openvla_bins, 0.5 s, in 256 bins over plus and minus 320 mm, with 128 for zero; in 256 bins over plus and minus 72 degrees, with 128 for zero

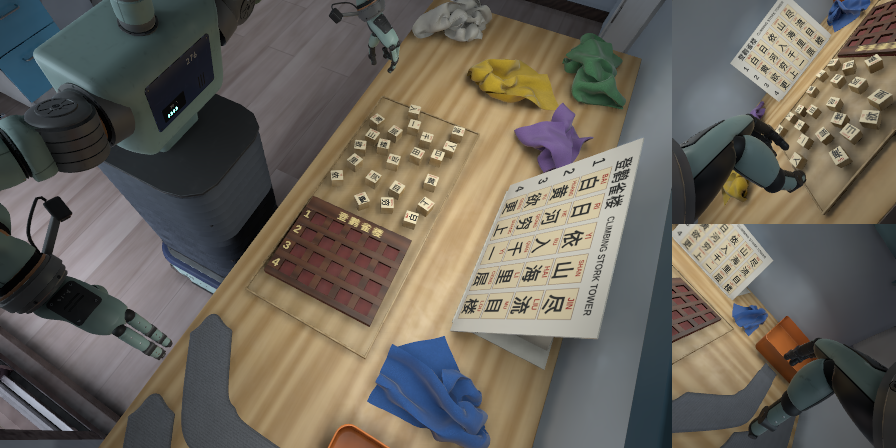R -260 132 496, 1 49 87, 87 42 -24, 81, tips 13 -10 103, 18 89 104, 3 90 105. L 115 -392 953, 0 48 88, -80 -52 29, 21, tips 13 -16 104, 14 -62 105, 5 -37 62. Base. Camera 1580, -1 -48 -87

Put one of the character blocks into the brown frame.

128 128 128 128 128 128 255 128 128 128 128 128 128 128 128 128 127 148 143 128 135 139 81 128 130 129 128 126 128 128 128 128 128 128 128
